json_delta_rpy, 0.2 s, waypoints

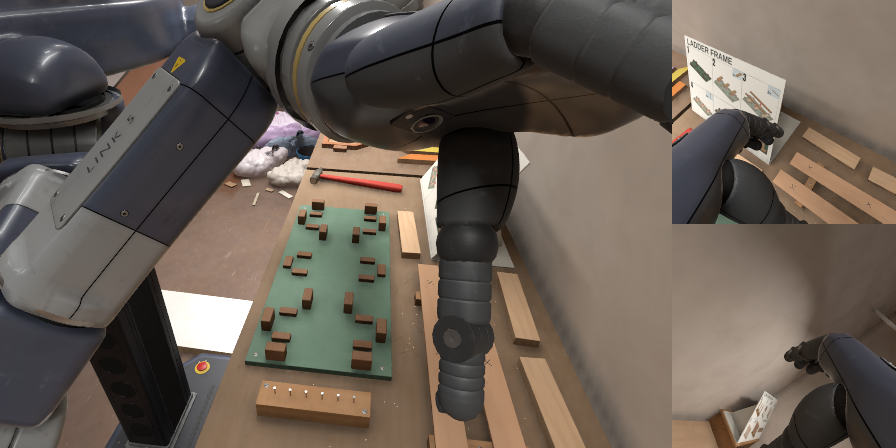R 485 -511 486, 28 -73 -62, 63 -35 69, 96, tips 15 -12 123, 21 106 124, 4 106 125, -13 107 122, -28 104 102. L 526 6 392, 26 -37 -89, -59 -79 16, 96, tips 15 12 123, 21 -106 124, 4 -106 125, -13 -107 122, -28 -104 102. Base. Camera 408 -583 573, -7 83 -55, 99 10 3

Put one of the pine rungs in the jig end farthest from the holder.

{"right": {"position": {"x": 2.3, "y": -3.9, "z": -60.5}, "rotation": {"roll": 9.7, "pitch": -0.6, "yaw": 4.3}, "thumb": {"thumb_x": -0.1, "thumb_y": 0.1, "thumb_z": 0.0}, "index": {"index_x": 0.0, "index_y": -0.1, "index_z": 0.0}}, "left": {"position": {"x": -0.4, "y": 0.0, "z": 0.4}, "rotation": {"roll": 0.0, "pitch": -0.1, "yaw": 0.0}}, "base": {"forward": 0.5, "left": -0.6, "turn_left": 0.0}}
